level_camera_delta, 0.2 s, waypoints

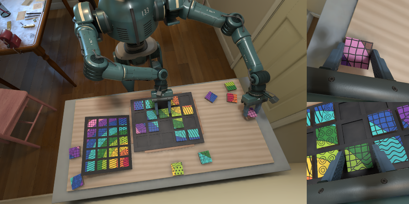R 23 761 283, 7 73 -68, -99 -1 -11, 56. L 495 769 272, 15 85 -50, -96 1 -26, 53. Base. Camera 820, -4 91 41, 100 4 0

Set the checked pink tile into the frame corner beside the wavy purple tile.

R480475490503509500507 L480481495500501500495 B500500500
